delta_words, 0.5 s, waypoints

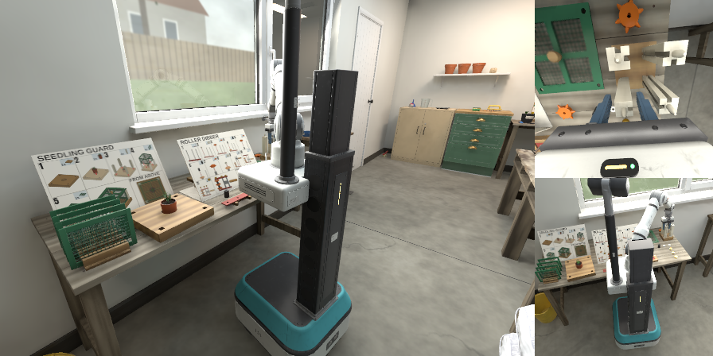R 37 348 1663, -1 100 0, 64 0 77, 44. Base. Camera 1209, 0 35 94, 100 0 0

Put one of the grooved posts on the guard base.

R down 7 tipaway 0 close 28 B500500500
